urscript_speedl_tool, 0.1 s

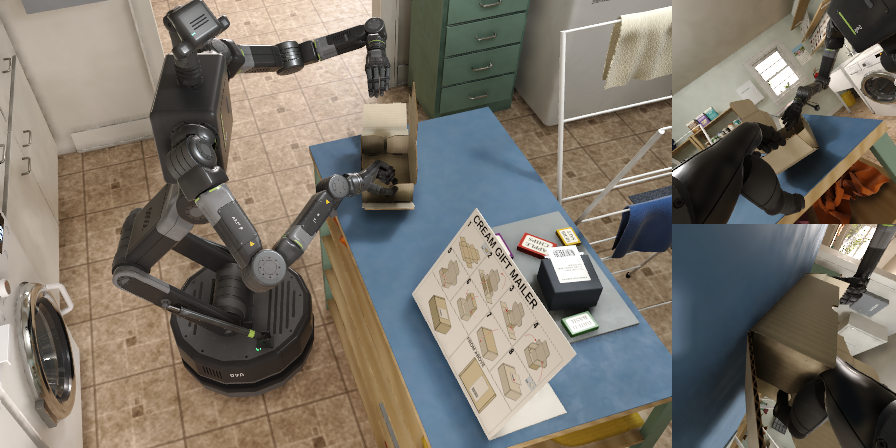R 128 1352 1403, 95 31 -9, 8 5 100, 0, tips 18 37 107, 19 51 107, 7 45 62, -10 43 56, -22 42 51. L 65 1306 1786, -1 82 -57, 1 57 82, 77, tips 15 -3 124, 21 -93 126, 4 -96 125, -12 -96 122, -27 -90 109. Base. Camera 1412, -3 73 68, 100 4 0

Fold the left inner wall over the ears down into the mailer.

speedl(in_tool([0.000, 0.000, 0.000, 0.00, 0.00, 0.00]), a=5) # right
rq_move(255) # right
set_thumb([0.000, 0.000, 0.000]) # right
set_index([0.000, 0.000, 0.000]) # right
set_middle([0.000, 0.000, 0.000]) # right
set_ring([0.000, 0.000, 0.000]) # right
set_little([0.000, 0.000, 0.000]) # right
speedl(in_tool([-0.003, 0.011, 0.117, 0.00, 0.00, 0.00]), a=5) # left
rq_move(82) # left
set_thumb([0.001, -0.050, 0.001]) # left
set_index([0.000, 0.013, 0.001]) # left
set_middle([0.000, 0.000, 0.000]) # left
set_ring([0.000, 0.017, 0.000]) # left
set_little([0.004, 0.017, 0.009]) # left
set_base([0.000, 0.000, 0.00])
